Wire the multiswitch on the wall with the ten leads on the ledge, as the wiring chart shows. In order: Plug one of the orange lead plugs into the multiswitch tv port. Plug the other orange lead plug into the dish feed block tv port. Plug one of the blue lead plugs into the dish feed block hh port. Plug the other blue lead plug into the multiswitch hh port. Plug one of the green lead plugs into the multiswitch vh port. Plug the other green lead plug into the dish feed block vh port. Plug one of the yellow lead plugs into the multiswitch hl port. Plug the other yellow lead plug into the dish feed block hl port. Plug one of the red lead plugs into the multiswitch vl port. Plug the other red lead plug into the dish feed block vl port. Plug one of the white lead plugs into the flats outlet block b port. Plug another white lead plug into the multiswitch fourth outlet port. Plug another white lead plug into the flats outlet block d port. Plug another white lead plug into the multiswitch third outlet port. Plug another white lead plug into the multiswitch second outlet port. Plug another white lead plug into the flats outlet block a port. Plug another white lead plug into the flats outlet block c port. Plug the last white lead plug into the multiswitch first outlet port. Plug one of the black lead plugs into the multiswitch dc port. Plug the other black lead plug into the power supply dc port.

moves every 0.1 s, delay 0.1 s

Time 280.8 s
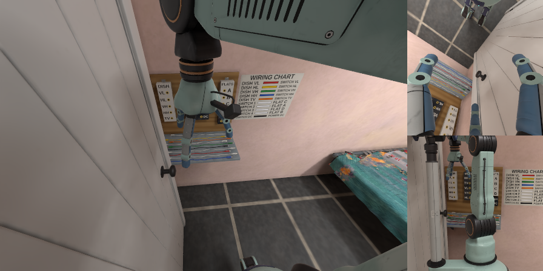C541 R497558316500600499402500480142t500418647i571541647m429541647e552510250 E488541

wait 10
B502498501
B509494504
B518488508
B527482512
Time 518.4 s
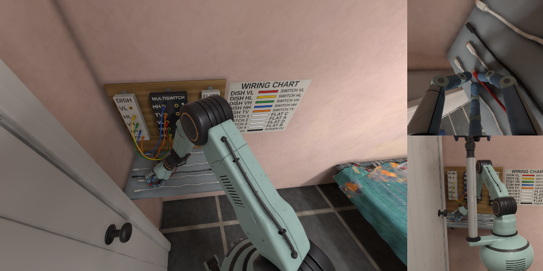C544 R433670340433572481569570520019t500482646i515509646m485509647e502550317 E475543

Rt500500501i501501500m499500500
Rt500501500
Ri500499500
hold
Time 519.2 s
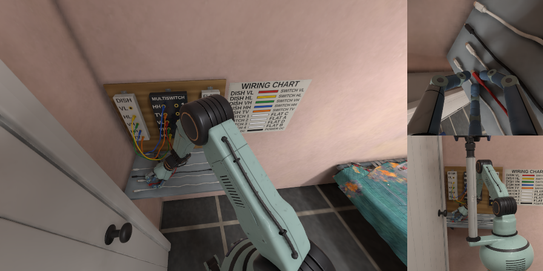C544 R433670340432572485570570516021t500482647i516509647m484509647e502548316 E475543

R500504498500505500500t500505500i496498500m505497500
R500504499
R500503500t500505500i496498500m505497500
Rt500505500i495498500m505497500
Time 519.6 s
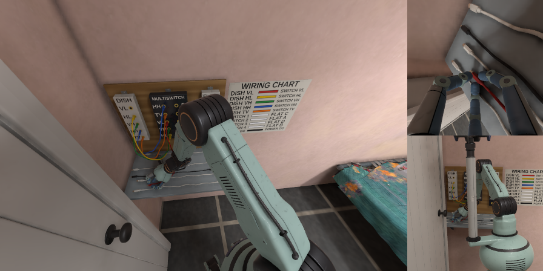C544 R433671339431572488571570512012t500487647i513507647m488507647e502549316 E475543

Rt500505500i496498500m505497500
Rt500505500i495497500m503498500
Rt500505500i500500499m501500499
Ri498499499m503499499
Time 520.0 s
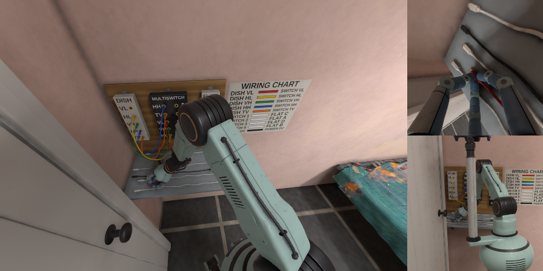C544 R433671339431572488571570513004t500493647i511505648m490505648e502549316 E475543

Rt500506496i488494493m513494493
Rt500515489i476487483m525486482
Rt500524481i466481470m535481468
Rt500519486i471485477m530484475
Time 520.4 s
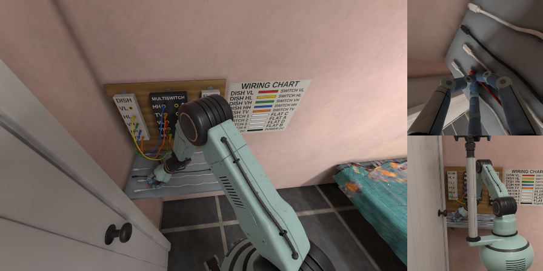C544 R433671339431572488571570513000t500496644i509503646m491502646e502549316 E475543

Rt500524481i465482467m537481465
hold
Rt500523482
Ri465483468m536482466
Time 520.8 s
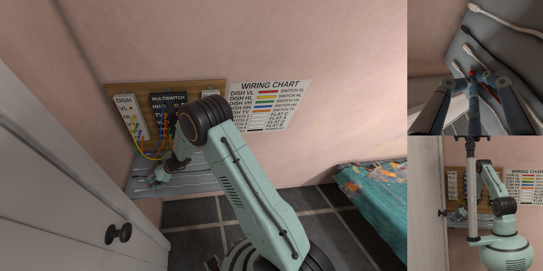C544 R433671339431572488571570513000t500497643i509502646m491502646e502549316 E475543

R500499500t500514489i473487478m528487476
Rt500498499i491498494m509498493
R500498500t500486503i505506500m495506499
Rt500486503i507507501m493507500
R500499500i507507502
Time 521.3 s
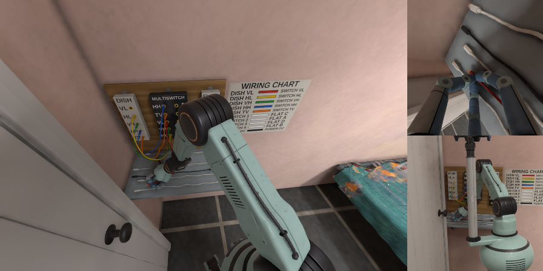C544 R433671339431572488571570513010t500487645i512506645m489506645e502548315 E475543

Rm495504502
Ri502501501
hold
hold
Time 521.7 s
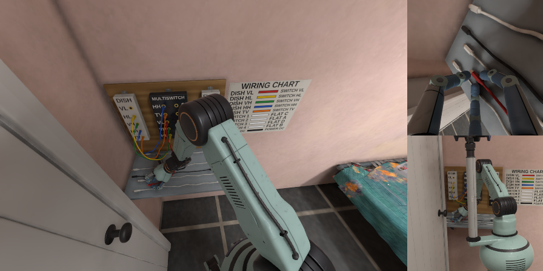C544 R433671339431572488571570513021t500482646i516509647m484509647e502548315 E475543

hold
hold
R499500499499502500500
R498500499499504501500
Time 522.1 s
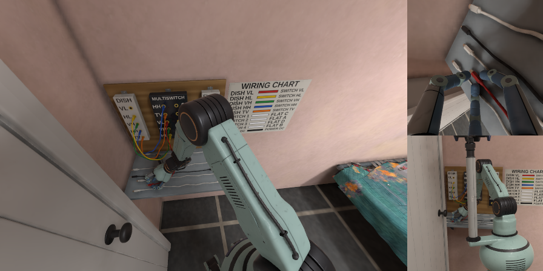C544 R432671339431572489571570511021t500482646i516509647m484509647e502548315 E475543

R498501499500505501500
R499502499500504500500t500504501i495497500m505497500
hold
R500501499t500505500i495497500
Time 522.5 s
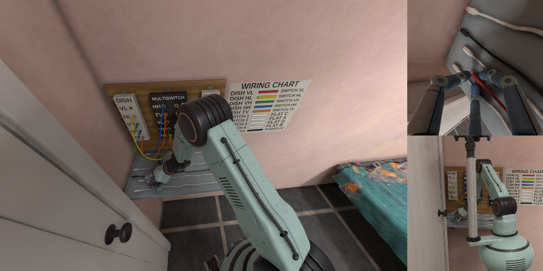C544 R432671339430571492571570507015t500484647i514507647m487508647e501548315 E475543

Rt500506499i494497499m505497499
Rt500506500i494497500m505497500
Rt500505500m505497500
Rt500505500i500500499m500500499
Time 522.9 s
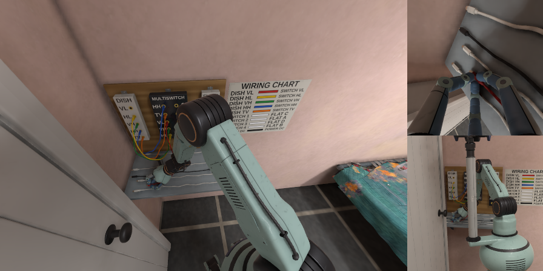C544 R432671339430571492571570507005t500491647i510505648m490505648e501548315 E475543

Rt500501499i496499498m504499498
Rt500508495i486493492m513494492
Rt500517489i474486482m525486483
Rt500526481i465481468m535481469
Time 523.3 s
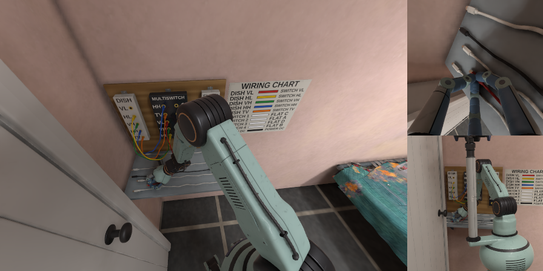C544 R432671339430571492571570507000t500495645i509503647m491503646e501548315 E475543

Rt500520486i469484474m531485475
Rm531485474
Rt500524482i463482465m536482466
hold
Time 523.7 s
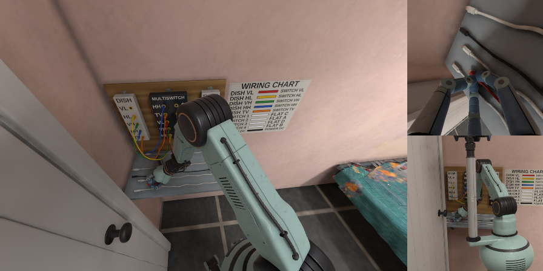C544 R432671339430571492571570507000t500497644i509502646m491502646e501548315 E475543

hold
R500497499500501500500
R500494495499502501500
R500491485497505501500
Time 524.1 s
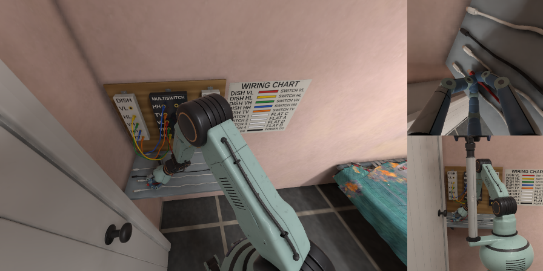C544 R432670338430571493571570506000t500497644i509502646m491502646e502547314 E475543

R501488474496509502500
R503485466495513502500
R506481463494516501500
R507472467494518500500
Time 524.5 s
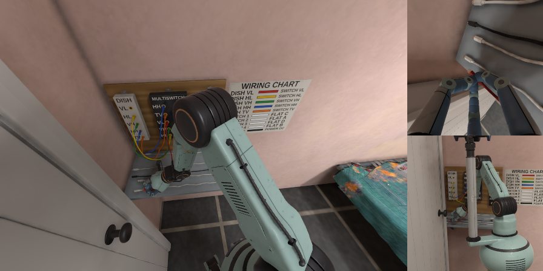C544 R433663325428569501568572487000t500497644i509502646m491502646e502538304 E475543

R506463474495518500500
R503455483496516500500
R499450491496515500500
R496447498496516500500
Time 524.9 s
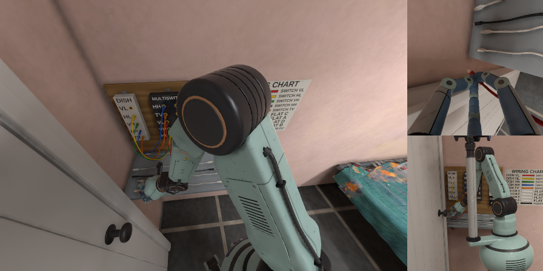C544 R435644317430569515562570466000t500497644i509502646m491502646e512522288 E475543

R495447503496515500500
R493447508497515500500
R493451511497514499500
R493462510498510500500
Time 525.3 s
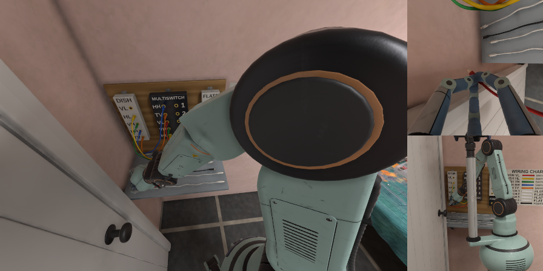C544 R432622320435571526553568449000t500497644i509502646m491502646e525513275 E475543

R495475508499507500500
R496480508499506500500
R497481507499506500500
R497481506499505500500
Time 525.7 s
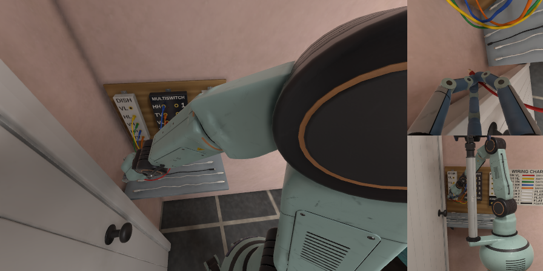C544 R430612323437571532547567443000t500497644i509502646m491502646e529512272 E475543

R495473511498507500500
R492461519498512500500
R491455525497515500500
R491457530498516500500
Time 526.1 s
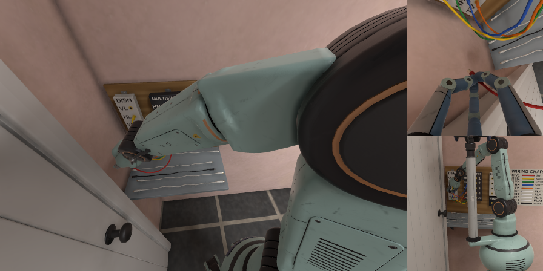C544 R427597331443572539537565434000t500497644i509502646m491502646e532511270 E475543

R489460535498517500500
R489464539498518500500
R489471543498518499500
R489479547498518499500
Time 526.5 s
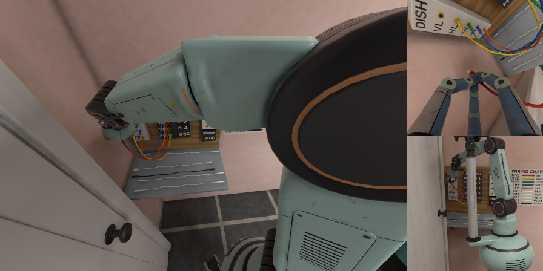C544 R423581348455575549519562424000t500497644i509502646m491502646e525514274 E475543

R489490549498518500500
R490501550498517500500
R492509547499515499500
R493513539500511499500
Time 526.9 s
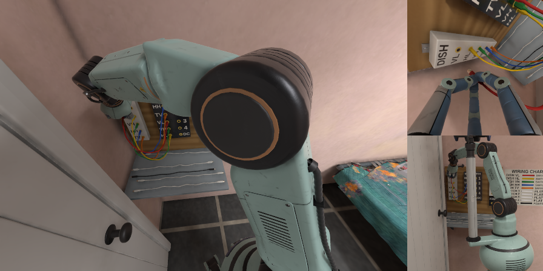C544 R420580369470577556500558419000t500497644i509502647m491502646e511522285 E475543

R496511528500507500500
R498506516
R500502508
hold
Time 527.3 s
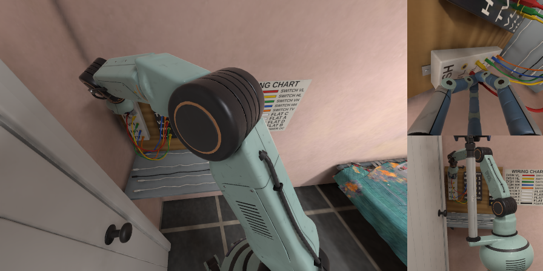C544 R418584378473578557495558419000t500497644i509502647m491502646e505527290 E475543

hold
R499500500
R499500503500501500500
R498500505
R498499506
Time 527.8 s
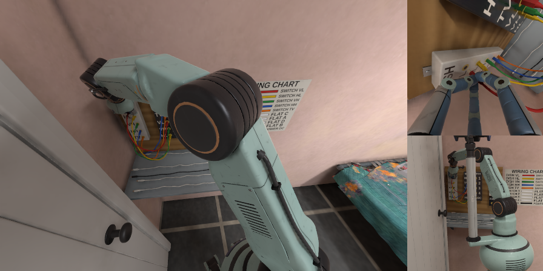C544 R418584379474578557494558419000t500497644i509502647m491502646e504528291 E475543

R499499506
R499500506
R499500505
hold
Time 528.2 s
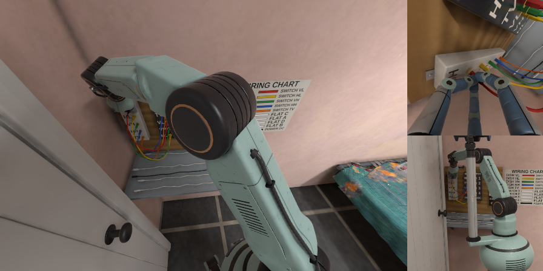C544 R418583381474578557494558419000t500498643i508503647m491502646e503529293 E475543

hold
R500501506501501501500
R499501509503501501500
R499501511504501500500
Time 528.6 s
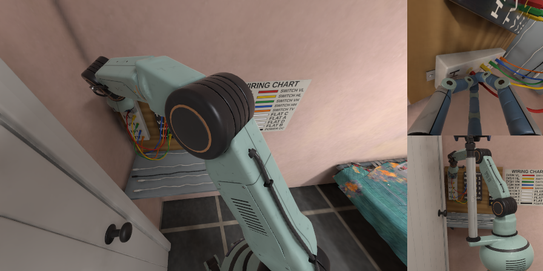C544 R417583382473577558493559419000t500499643i508504647m491503646e503529293 E475543

R499501512503501500500t500521483
hold
R500501508
hold
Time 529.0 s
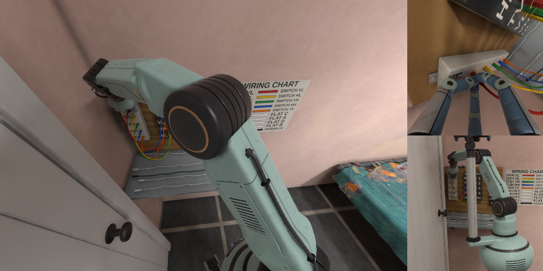C544 R417583384474575560493561421000t500500643i508505647m491504647e503530294 E475543

hold
R501501502
R502501497
R501501496501500500500
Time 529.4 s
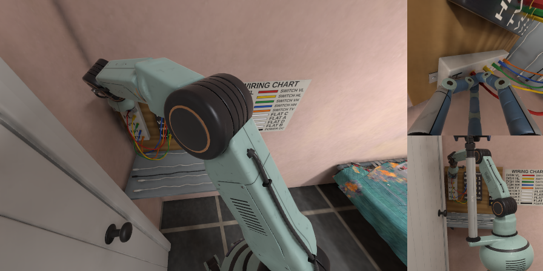C544 R418584382474575561493561421000t500499643i508503647m491503647e504529292 E475543

hold
R501500498
hold
R500500499500500500500
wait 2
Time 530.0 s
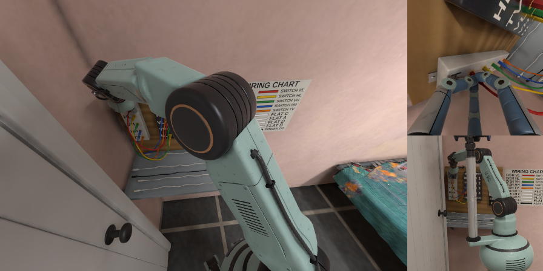C544 R418584382474574561492562422000t500498643i508503647m491502646e504529292 E475543

hold
R500500500500500500500
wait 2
Rt500521483i464482465m536482466
Rm535483466
Rt500517486i468484471m532485471
Rt500504495i483493487m518493487
Rt500490501i500503498m501503498
Rt500487503i506507501m495507501
Rt500489503
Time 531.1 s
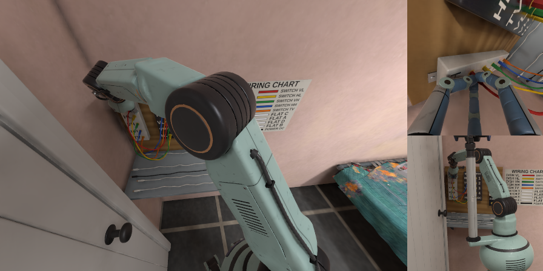C544 R418584383474574561492562422002t500493642i510503645m490503645e504529292 E475543

R500500499
Rt500498501i502502501
Rt500500501i500499500m500500501
Rt500501501i499499500m501499500
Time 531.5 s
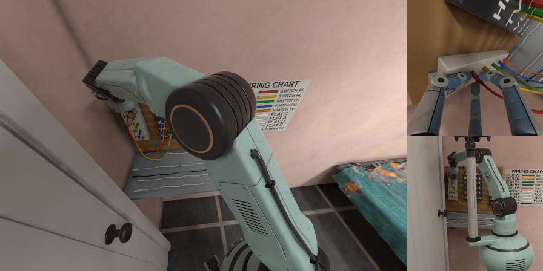C544 R418584382474574561492562422015t500485646i513508647m487508647e504529292 E475543

hold
Rt500499500i501500500m500500499
R500500498t500499500i501500500
R501499496
R502497494t500498501i501500500m498501500
R502494494t500499500
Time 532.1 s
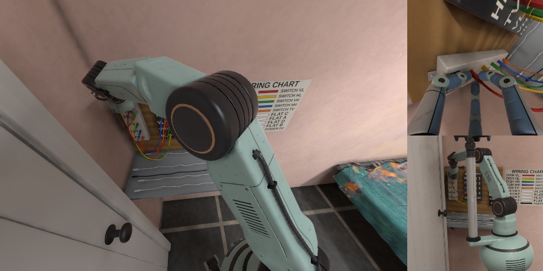C544 R418583381474574561493562422016t500484646i514508647m486508647e505528291 E475543

R503492495t500495500i504502499m496502500
R504492496t500496500i503502500
R513490496500501499500i503502500
R525485495500502499500
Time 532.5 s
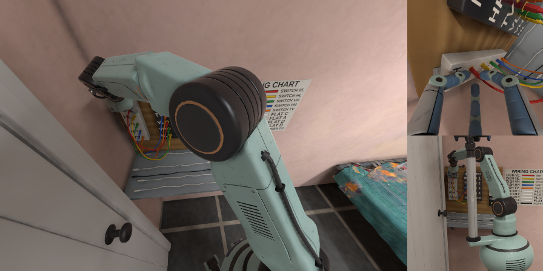C544 R421580379474575562492562422024t500480647i517510647m483510647e507525289 E475543

R538482495501503498500
R548484496501505498500
R553488497501506497500
R554492498501506497500
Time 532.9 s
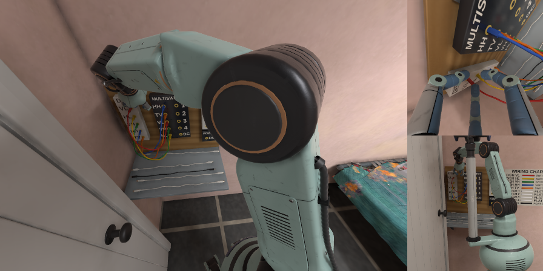C544 R440573377480574564489564424025t500479647i518510647m482510647e520517282 E475543

R553498499502506497500
R554505500502506496500
R550515502501506496500
R546524505501506496500
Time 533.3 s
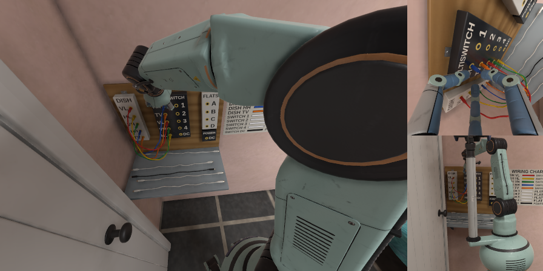C544 R464575377489573568486566427025t500479647i518510647m482510647e532512275 E475543

R539533507500506496500
R533540508500506496500
R526545510500505496500
R521549511500505496500
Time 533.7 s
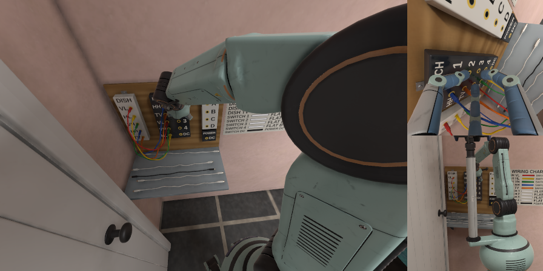C544 R480592381499573569483567428025t500479647i518510647m482510647e532512276 E475543

R515550511499505497500
R510553511499505497500t500501500i499499500m501499500
R508554511499504497500t500505500i495497500m504497500
R506554510500504497500
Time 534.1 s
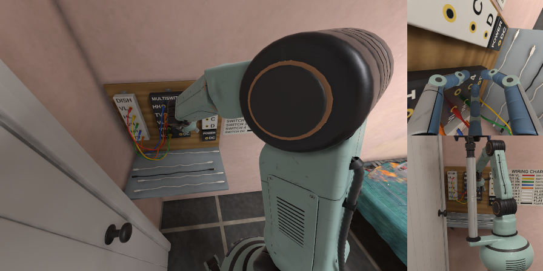C544 R485615386507574567481567428023t500481647i517510647m483510647e525518287 E475543

R506554510500504497500t500505500i495497500m504497500
R505554510500504497500t500505500i495497500m505498500
R505554510500504497500t500505500i495497500m505498500
R505554510500503497500t500503500i498499500m503499500
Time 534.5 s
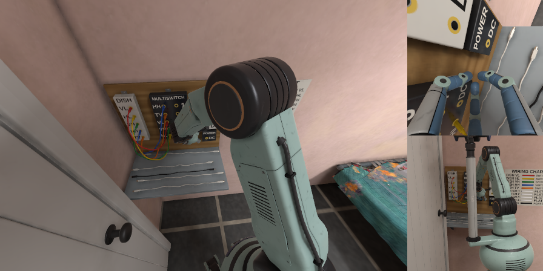C544 R488639390515573566480568429010t500487647i511506647m489507647e515528301 E475543

R504553510500503498500t500507497i490494495m509495495
R504554510501503498500t500502499i497498499m502499499
R504549510501502499500t500506497i491495495m508495496
R503540511501502499500t500504498i495497497m505497498
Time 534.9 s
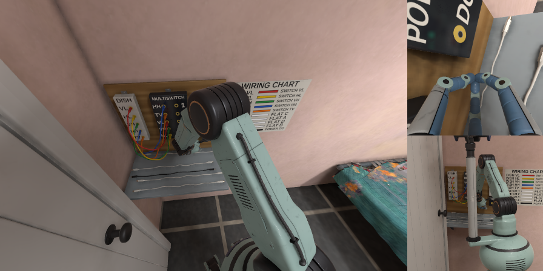C544 R490662394520573566479569430001t500491645i507504646m493504645e507543314 E475543

R501526510t500503499m505497498
R500514508t500499501i502502501m498501501
R500506504
Rt500499501m498501501
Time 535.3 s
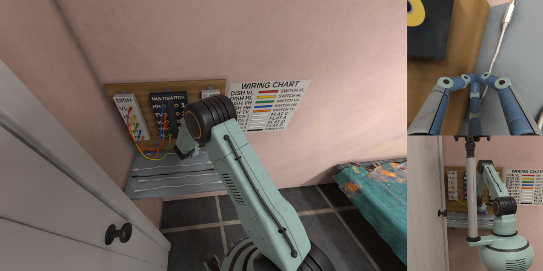C544 R491670398521572566479569431002t500491646i508504646m492504646e505550319 E475543

hold
hold
R500503501
R500507500
R500508499
